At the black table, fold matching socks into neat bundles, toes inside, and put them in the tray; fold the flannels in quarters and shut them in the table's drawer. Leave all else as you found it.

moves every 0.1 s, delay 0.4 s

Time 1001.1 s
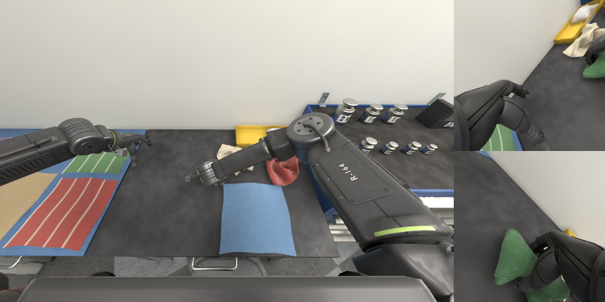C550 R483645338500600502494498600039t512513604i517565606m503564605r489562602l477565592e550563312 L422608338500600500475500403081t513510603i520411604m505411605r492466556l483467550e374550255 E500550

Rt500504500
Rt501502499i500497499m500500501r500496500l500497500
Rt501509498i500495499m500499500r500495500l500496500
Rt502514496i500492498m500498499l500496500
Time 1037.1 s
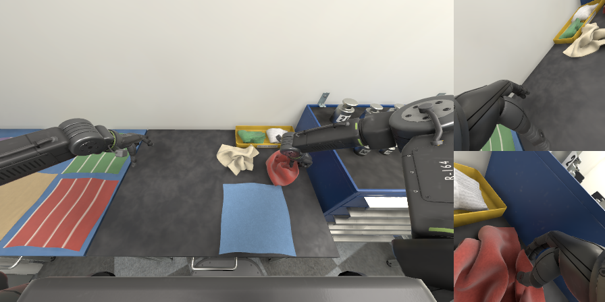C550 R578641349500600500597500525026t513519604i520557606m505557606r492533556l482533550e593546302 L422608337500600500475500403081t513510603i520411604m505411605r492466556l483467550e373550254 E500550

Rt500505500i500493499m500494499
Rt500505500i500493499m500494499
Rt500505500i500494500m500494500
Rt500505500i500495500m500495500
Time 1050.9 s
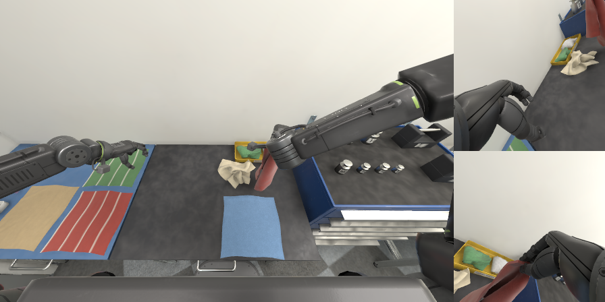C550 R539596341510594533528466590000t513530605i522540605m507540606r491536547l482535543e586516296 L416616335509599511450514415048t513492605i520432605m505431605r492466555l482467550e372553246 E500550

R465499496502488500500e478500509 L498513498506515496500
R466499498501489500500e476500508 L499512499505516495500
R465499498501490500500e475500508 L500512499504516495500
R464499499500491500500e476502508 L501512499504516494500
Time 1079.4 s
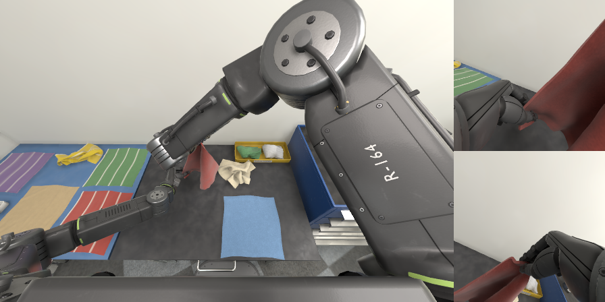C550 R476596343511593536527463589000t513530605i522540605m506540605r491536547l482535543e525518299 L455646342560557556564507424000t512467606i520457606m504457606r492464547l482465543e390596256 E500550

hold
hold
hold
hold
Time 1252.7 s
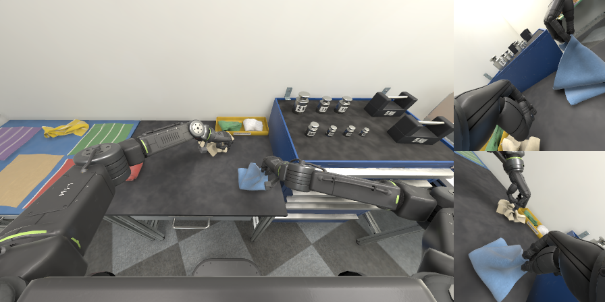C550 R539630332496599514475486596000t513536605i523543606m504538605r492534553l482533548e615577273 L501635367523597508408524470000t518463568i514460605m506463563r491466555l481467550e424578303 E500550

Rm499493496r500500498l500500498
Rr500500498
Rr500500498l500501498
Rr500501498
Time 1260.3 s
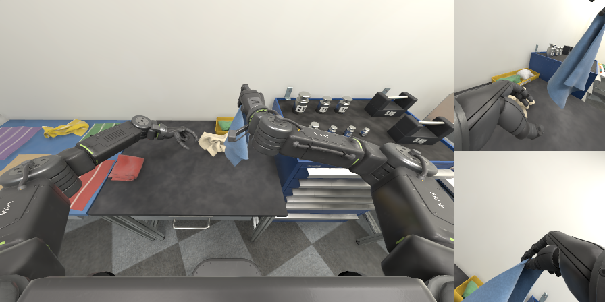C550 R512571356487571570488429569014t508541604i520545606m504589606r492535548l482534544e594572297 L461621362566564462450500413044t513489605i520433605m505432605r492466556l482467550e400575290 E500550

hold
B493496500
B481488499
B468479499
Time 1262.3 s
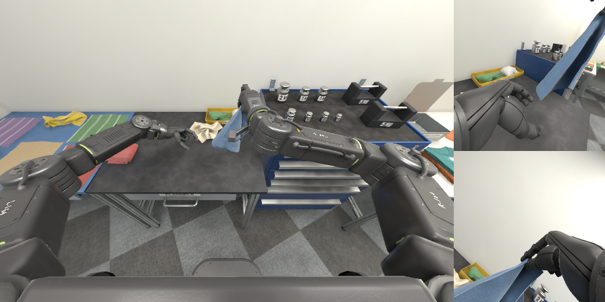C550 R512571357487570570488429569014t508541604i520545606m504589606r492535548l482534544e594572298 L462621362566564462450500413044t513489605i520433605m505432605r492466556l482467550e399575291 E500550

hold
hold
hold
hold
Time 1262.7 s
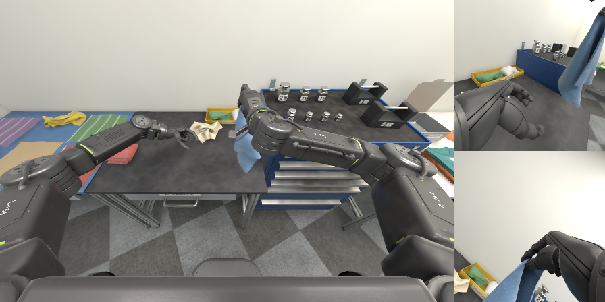C550 R512571356487571570488429570014t508541604i520545606m504589606r492535548l482534544e594572297 L462621362566564462450500413044t513489605i520433605m505432605r492466556l482467550e400575290 E500550

hold
hold
hold
hold
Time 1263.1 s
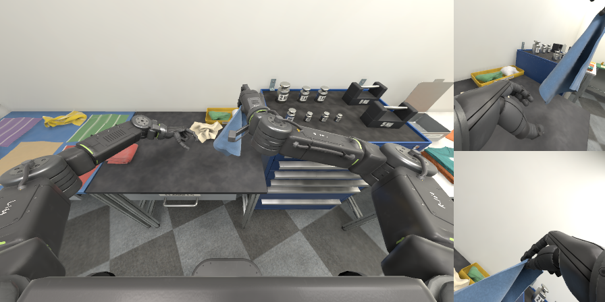C550 R512571357487571570488429570014t508541604i520545606m504589606r492535548l482534544e594572297 L462621362566564462450500413044t513489605i520433605m505432605r492466556l482467550e400575290 E500550

hold
hold
hold
hold
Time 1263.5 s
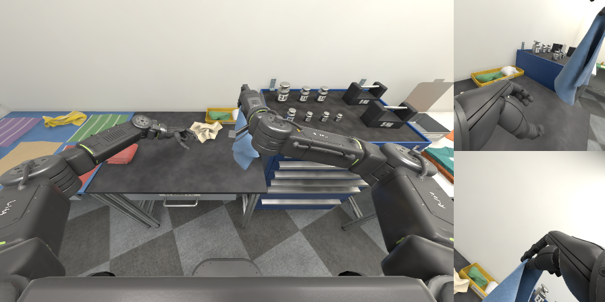C550 R512571357487571570488429569014t508541604i520545606m504589606r492535548l482534544e594572297 L462621362566564462450500413044t513489605i520433605m505432605r492466556l482467550e400575290 E500550

hold
hold
hold
hold
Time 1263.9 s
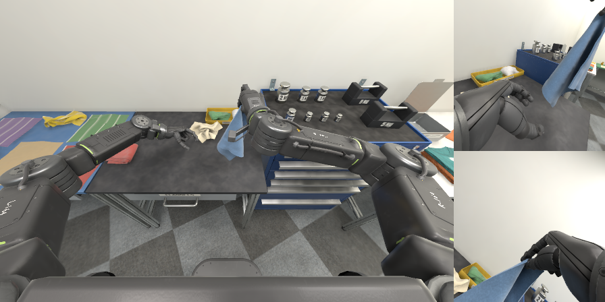C550 R512571357487571570488429570014t508541604i520545606m504589606r492535548l482534544e594572297 L462621362566564462450500413044t513489605i520433605m505432605r492466556l482467550e400575290 E500550

hold
hold
hold
hold
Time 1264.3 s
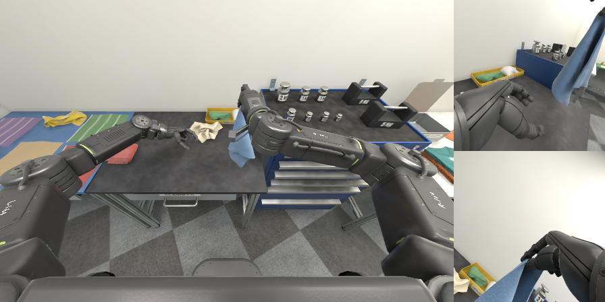C550 R512571357487571570488429570014t508541604i520545606m504589606r492535548l482534544e594572297 L462621362566564462450500413044t513489605i520433605m505432605r492466556l482467550e400575290 E500550

hold
hold
hold
hold
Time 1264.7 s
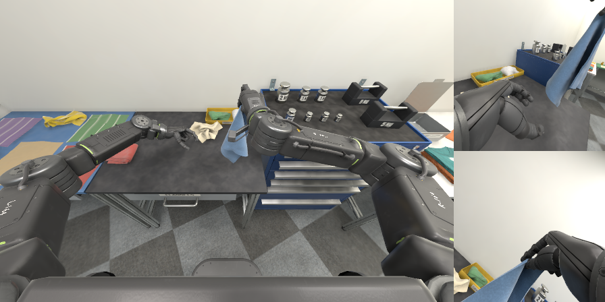C550 R512571357487571570488429570014t508541604i520545606m504589606r492535548l482534544e594572297 L462621362566564462450500413044t513489605i520433605m505432605r492466556l482467550e400575290 E500550

hold
hold
hold
hold
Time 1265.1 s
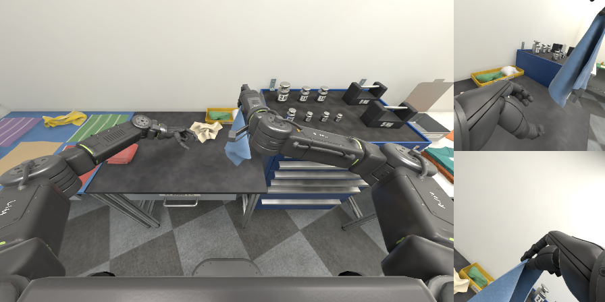C550 R512571357487571570488429570014t508541604i520545606m504589606r492535548l482534544e594572297 L462621362566564462450500413044t513489605i520433605m505432605r492466556l482467550e400575290 E500550

hold
hold
hold
hold
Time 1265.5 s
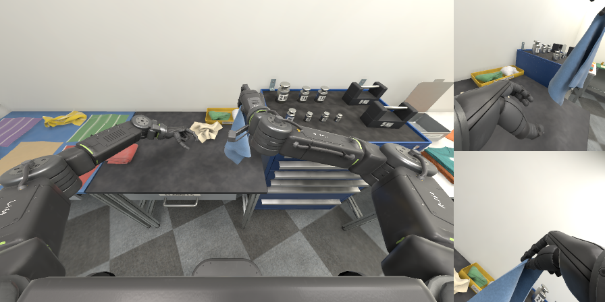C550 R512571357487571570488429570014t508541604i520545606m504589606r492535548l482534544e594572297 L462621362566564462450500413044t513489605i520433605m505432605r492466556l482467550e400575290 E500550

hold
hold
hold
hold
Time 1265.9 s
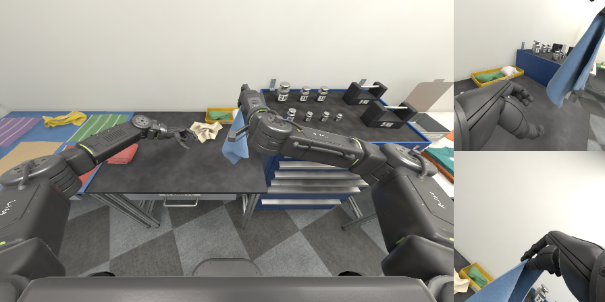C550 R512571357487571570488429570014t508541604i520545606m504589606r492535548l482534544e594572297 L462621362566564462450500413044t513489605i520433605m505432605r492466556l482467550e400575290 E500550

hold
hold
hold
hold
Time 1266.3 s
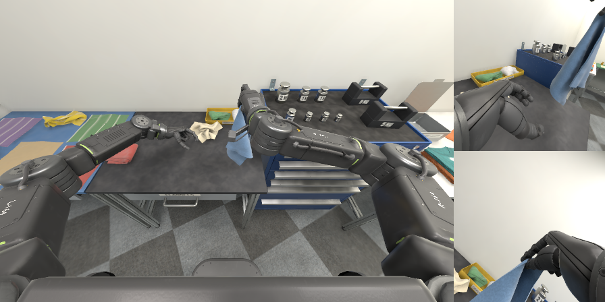C550 R512571357487571570488429570014t508541604i520545606m504589606r492535548l482534544e594572297 L462621362566564462450500413044t513489605i520433605m505432605r492466556l482467550e400575290 E500550

hold
hold
hold
hold
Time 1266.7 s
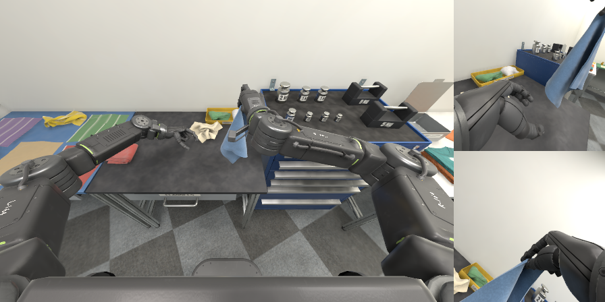C550 R512571357487571570488429570014t508541604i520545606m504589606r492535548l482534544e594572297 L462621362566564462450500413044t513489605i520433605m505432605r492466556l482467550e400575290 E500550

hold
hold
hold
hold
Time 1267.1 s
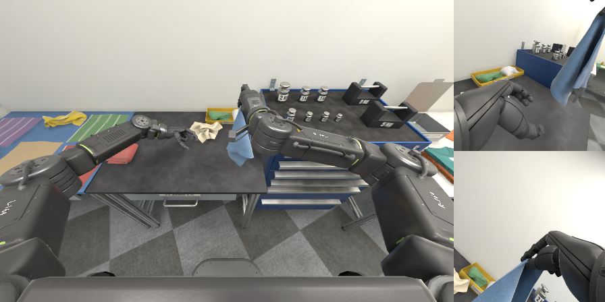C550 R512571357487571570488429570014t508541604i520545606m504589606r492535548l482534544e594572297 L462621362566564462450500413044t513489605i520433605m505432605r492466556l482467550e400575290 E500550

hold
hold
hold
hold
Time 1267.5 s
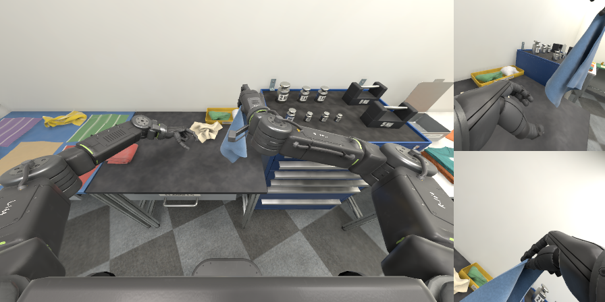C550 R512571357487571570488429570014t508541604i520545606m504589606r492535548l482534544e594572297 L462621362566564462450500413044t513489605i520433605m505432605r492466556l482467550e400575290 E500550

hold
hold
hold
hold
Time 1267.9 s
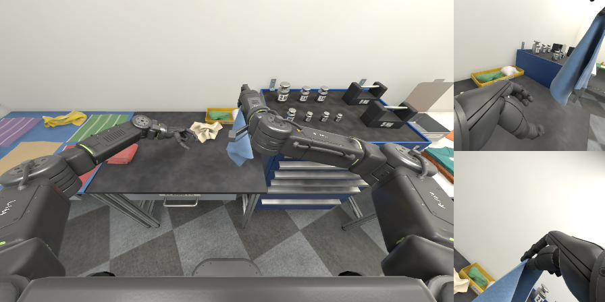C550 R512571357487571570488429570014t508541604i520545606m504589606r492535548l482534544e594572297 L462621362566564462450500413044t513489605i520433605m505432605r492466556l482467550e400575290 E500550

hold
hold
hold
hold
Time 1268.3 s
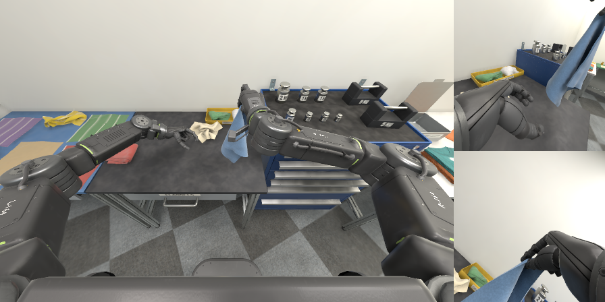C550 R512571357487571570488429570014t508541604i520545606m504589606r492535548l482534544e594572297 L462621362566564462450500413044t513489605i520433605m505432605r492466556l482467550e400575290 E500550

hold
hold
hold
hold
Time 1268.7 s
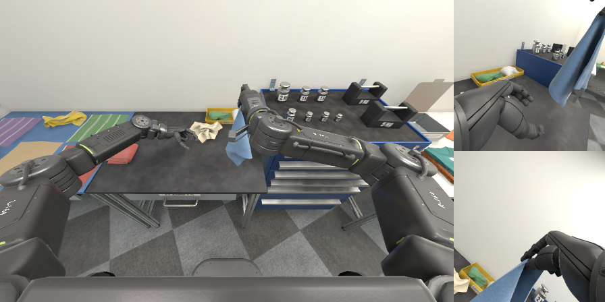C550 R512571357487571570488429570014t508541604i520545606m504589606r492535548l482534544e594572297 L462621362566564462450500413044t513489605i520433605m505432605r492466556l482467550e400575290 E500550

hold
hold
hold
hold
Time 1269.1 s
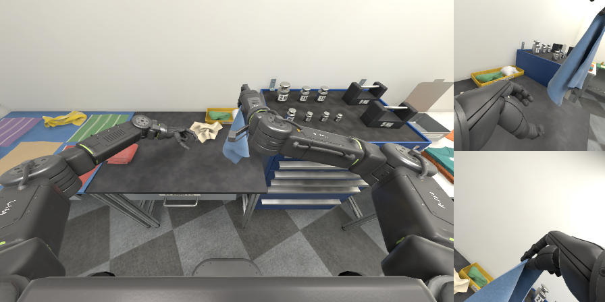C550 R512571357487571570488429570014t508541604i520545606m504589606r492535548l482534544e594572297 L462621362566564462450500413044t513489605i520433605m505432605r492466556l482467550e400575290 E500550

hold
hold
hold
hold
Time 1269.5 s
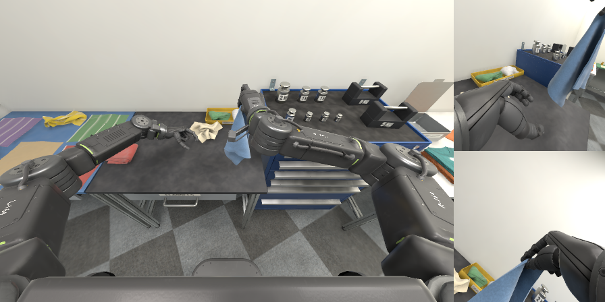C550 R512571357487571570488429570014t508541604i520545606m504589606r492535548l482534544e594572297 L462621362566564462450500413044t513489605i520433605m505432605r492466556l482467550e400575290 E500550

hold
hold
hold
hold
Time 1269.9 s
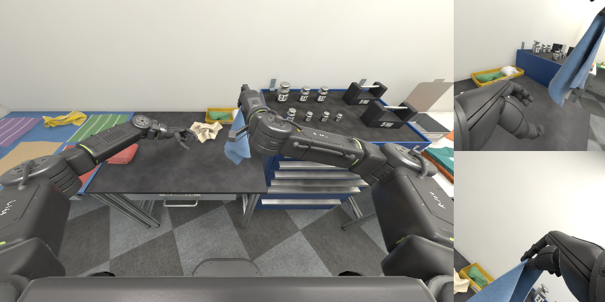C550 R512571357487571570488429570014t508541604i520545606m504589606r492535548l482534544e594572297 L462621362566564462450500413044t513489605i520433605m505432605r492466556l482467550e400575290 E500550

hold
hold
hold
hold
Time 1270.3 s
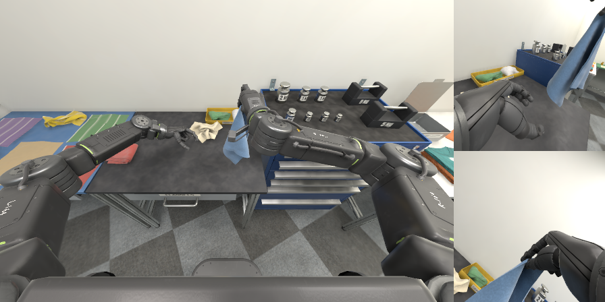C550 R512571357487571570488429570014t508541604i520545606m504589606r492535548l482534544e594572297 L462621362566564462450500413044t513489605i520433605m505432605r492466556l482467550e400575290 E500550

hold
hold
hold
hold
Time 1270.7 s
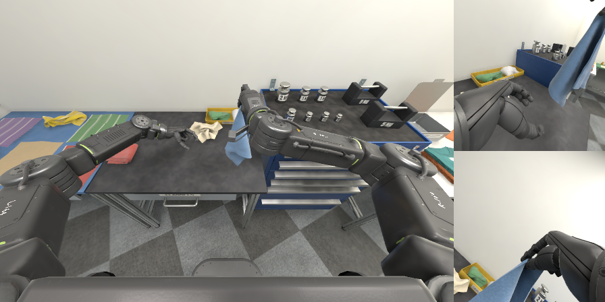C550 R512571357487571570488429570014t508541604i520545606m504589606r492535548l482534544e594572297 L462621362566564462450500413044t513489605i520433605m505432605r492466556l482467550e400575290 E500550

hold
hold
hold
hold
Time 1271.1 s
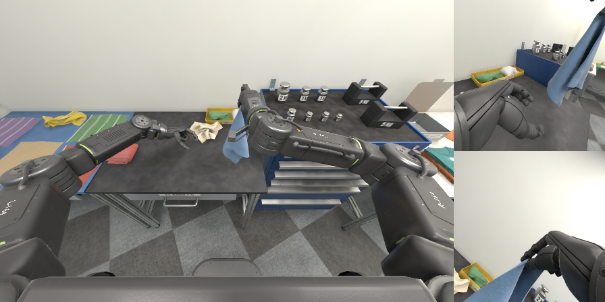C550 R512571357487571570488429570014t508541604i520545606m504589606r492535548l482534544e594572297 L462621362566564462450500413044t513489605i520433605m505432605r492466556l482467550e400575290 E500550

hold
hold
hold
hold
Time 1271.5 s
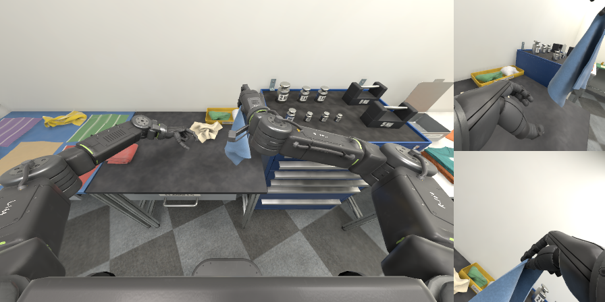C550 R512571357487571570488429570014t508541604i520545606m504589606r492535548l482534544e594572297 L462621362566564462450500413044t513489605i520433605m505432605r492466556l482467550e400575290 E500550

hold
hold
hold
hold
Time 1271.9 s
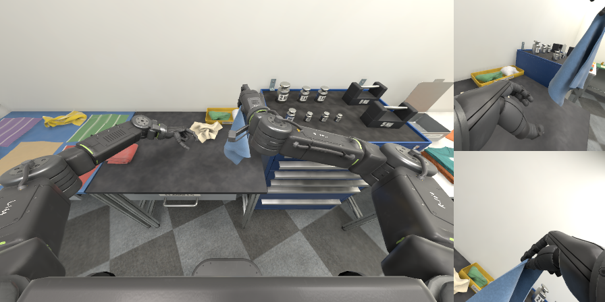C550 R512571357487571570488429570014t508541604i520545606m504589606r492535548l482534544e594572297 L462621362566564462450500413044t513489605i520433605m505432605r492466556l482467550e400575290 E500550

hold
hold
hold
hold
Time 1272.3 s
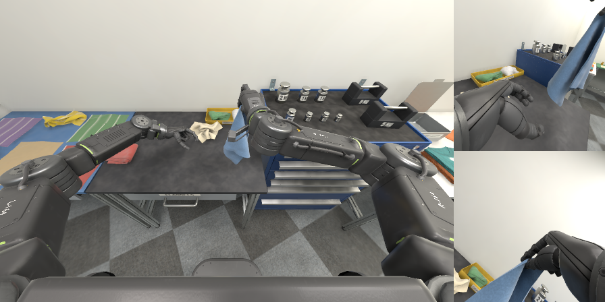C550 R512571357487571570488429570014t508541604i520545606m504589606r492535548l482534544e594572297 L462621362566564462450500413044t513489605i520433605m505432605r492466556l482467550e400575290 E500550

hold
hold
hold
hold
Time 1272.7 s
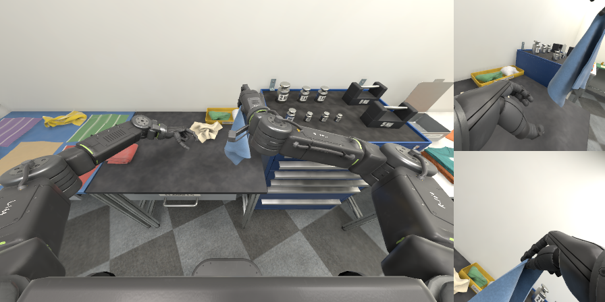C550 R512571357487571570488429570014t508541604i520545606m504589606r492535548l482534544e594572297 L462621362566564462450500413044t513489605i520433605m505432605r492466556l482467550e400575290 E500550

hold
hold
hold
hold
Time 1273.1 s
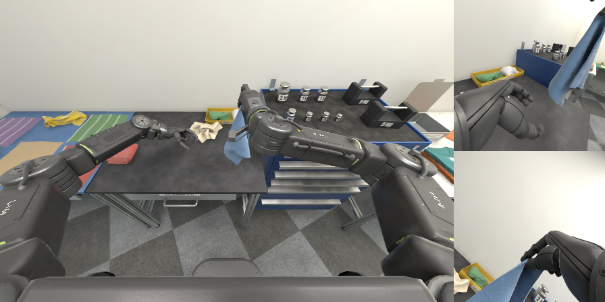C550 R512571357487571570488429570014t508541604i520545606m504589606r492535548l482534544e594572297 L462621362566564462450500413044t513489605i520433605m505432605r492466556l482467550e400575290 E500550

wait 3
Rt504500501i500496499m502497500r499499507l500499507 L506497498500499499500t500497500i500503500m500503500
Rm502496500 L512494498499498498500t500496500i500502500m500502500
L518492497499497497500t500491499i500504499m500504499r500500498l501500498
Rm500496500 L522490497498496497500t500499500i500501500m500501500r499500500l501500500
Rm500496500 L525489496498495496500t500494499i500504499m500504499r500500499l500500499
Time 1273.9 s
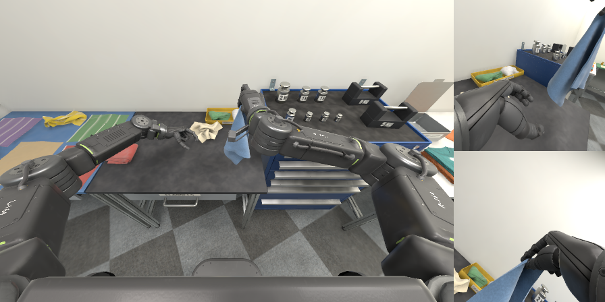C550 R512571357487571570488429570014t508540604i520545606m505588606r492534551l482533547e594572297 L462620362567564462450500413042t513488605i520434606m505434605r492466556l482467550e400575290 E500550

Rm500496500 L527488496498495496500t500503500i500500501m500500501r500500501l500500501
Rm500496500 L528487496498494496500
Rm500496500 L528487496498495496500i500499500
Rm500496500 L527487496498495495500
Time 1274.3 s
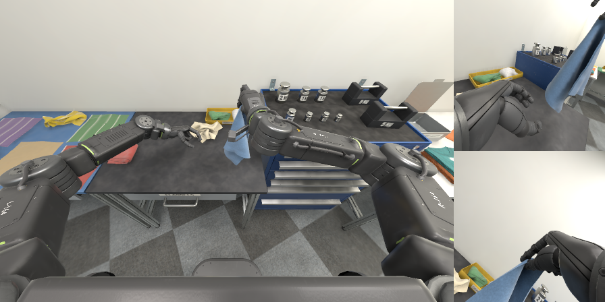C550 R512571357487571570488429570012t508539604i521544606m505583606r491534555l482533550e594572297 L468618361570561463454500411035t513483604i520436605m505436605r491466555l482467549e400575290 E500550

Rm500496500 L526488497499495495500e504497505
Rm500495500 L523490497499495496500
Rm500495500 L520491497499496497500
Rm500495500 L513494497
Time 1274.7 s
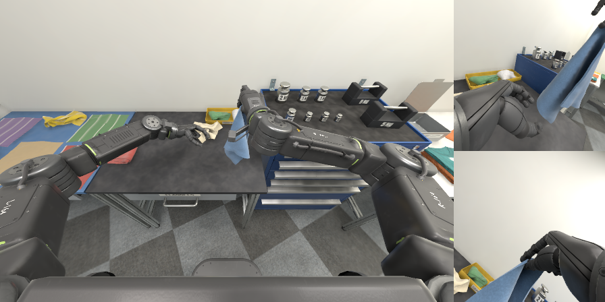C550 R512571357487571570488429569010t508539604i521544606m505579606r491534555l482533550e594572297 L477614361575557466459500409037t513485604i520437605m505436606r492466555l482467550e400574290 E500550

Rm500495500
Rm500495500
Rm500495500
Rm500494500
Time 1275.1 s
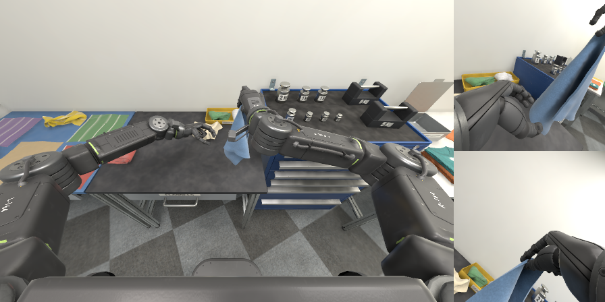C550 R512571357487571570488429570007t508539604i521544606m505573606r491534555l482533550e594572297 L484611360579554469463500407037t513486604i520436605m505436606r492466555l482467550e400573292 E500550

Rm500494500
Rm500494500
Rm500494500
R501499498m500494500
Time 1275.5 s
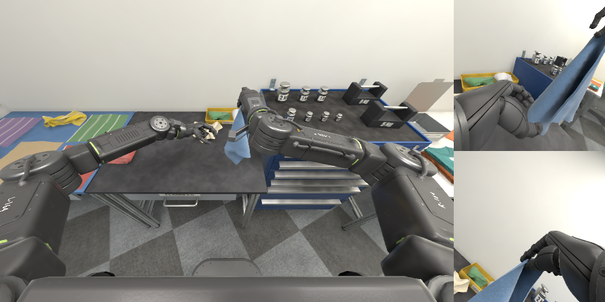C550 R512571357487571570488429570003t508539604i521544606m505565606r491534555l482533550e594572297 L485611360579553469463500407037t513486604i520436605m505436606r492466555l482467550e400573292 E500550

Rm500494500
Rm500494500
Rm500494500
Rm500494500
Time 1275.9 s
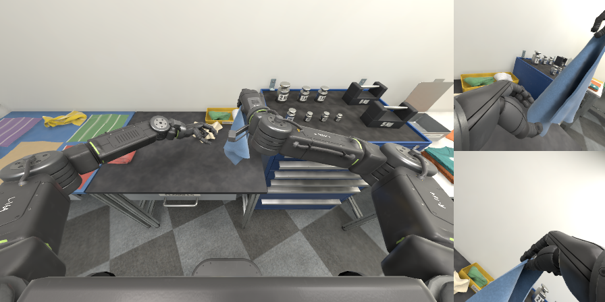C550 R512571356487571570488429569000t508539604i521544606m505558606r491534555l482533550e594572297 L485611360579553469463500407037t513486604i520436605m505436606r492466555l482467550e400573292 E500550

Rm500493499
Rm500493499
Rm500492499
hold
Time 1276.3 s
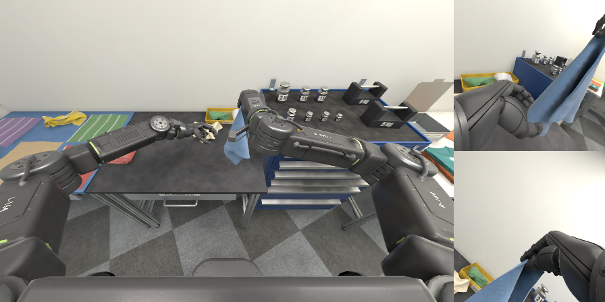C550 R512571356487571570488429570000t508538605i521544606m505553606r491534555l482533550e594572297 L485611360579553469463500407037t513486604i520436605m505436606r492466555l482467550e400573292 E500550

Rt505509498i499495498m500495498l500500499
Rt505516495i498492497m499493496r500500498l500500498
Rt506522493i497490496m499491495l501500498
Rm499490495r500500498l501500498
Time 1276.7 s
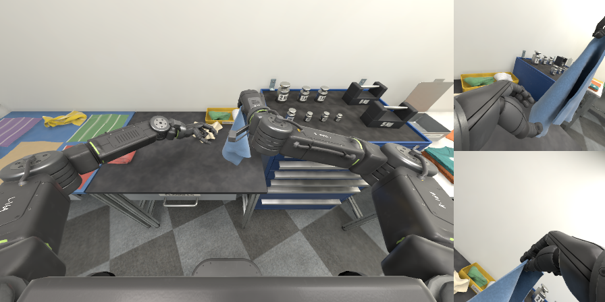C550 R512571356487571570488429570000t508535605i520543606m506550607r491534555l482533550e594572297 L485611360579553469463500407037t513486604i520436605m505436606r492466555l482467550e400573292 E500550

Rr500500498l501501498
Rr500500498
Rr500500498l500500498
Rr500500498l500500498
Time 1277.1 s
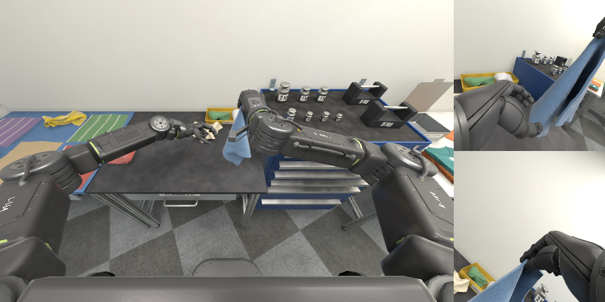C550 R512571356487571570488429570000t509537605i521542606m506550607r491534553l482533548e594572297 L485611360579553469463500407037t513486604i520436605m505436606r492466555l482467550e400573292 E500550

Rr500500498
Rr500501498l500501498
Rr500501498
Rr500501498l500501498
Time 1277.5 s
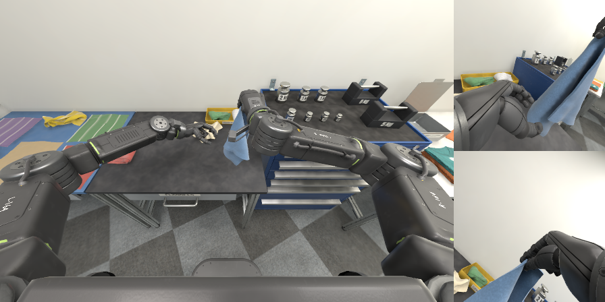C550 R512571356487571570488429569000t509537605i521542606m506550607r491534550l482533546e594572297 L485611360579553469463500407037t513486604i520436605m505436606r492466555l482467550e400573292 E500550

hold
Rr500501499l500501499
Rr500501499
hold
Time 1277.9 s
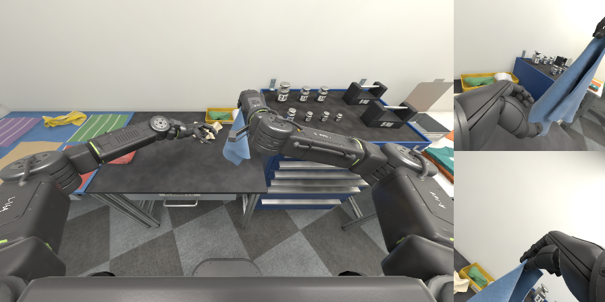C550 R512571356487571570488429569000t509537605i521542606m506550607r492535548l482534544e594572297 L485611360579553469463500407037t513486604i520436605m505436606r492466555l482467550e400573292 E500550

Rr500501499
hold
hold
hold
